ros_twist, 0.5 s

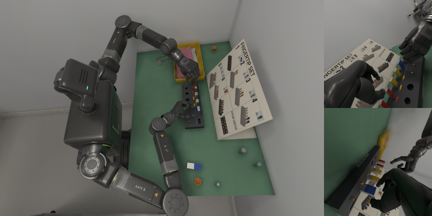R 474 23 86, 91 -5 -42, 6 100 1, 19, tips 15 23 125, 15 71 126, 6 43 74, -10 40 66, -21 39 60. L 505 178 129, 28 -35 -90, -56 70 -44, 14, tips 15 -26 124, 15 -68 126, 6 -43 74, -10 -40 66, -21 -39 60. Base. Camera 394 -324 846, -9 46 -89, 99 -9 -14

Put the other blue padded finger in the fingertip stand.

right_twist: {linear: {x: -0.031, y: -0.108, z: 0.038}, angular: {x: 0.07, y: 0.49, z: -0.04}}
right_gripper: {position: 0.020}
right_thumb: {thumb_x: 0.000, thumb_y: 0.000, thumb_z: 0.000}
right_index: {index_x: 0.000, index_y: 0.000, index_z: 0.000}
right_middle: {middle_x: 0.000, middle_y: 0.000, middle_z: 0.000}
right_ring: {ring_x: 0.000, ring_y: 0.000, ring_z: 0.000}
right_little: {little_x: 0.000, little_y: 0.000, little_z: 0.000}
left_twist: {linear: {x: 0.000, y: 0.000, z: 0.000}, angular: {x: 0.00, y: 0.00, z: 0.00}}
left_gripper: {position: 0.015}
left_thumb: {thumb_x: 0.000, thumb_y: 0.000, thumb_z: 0.000}
left_index: {index_x: 0.000, index_y: 0.000, index_z: 0.000}
left_middle: {middle_x: 0.000, middle_y: 0.000, middle_z: 0.000}
left_ring: {ring_x: 0.000, ring_y: 0.000, ring_z: 0.000}
left_little: {little_x: 0.000, little_y: 0.000, little_z: 0.000}
cmd_vel: {linear: {x: 0.000, y: 0.000}, angular: {z: 0.000}}
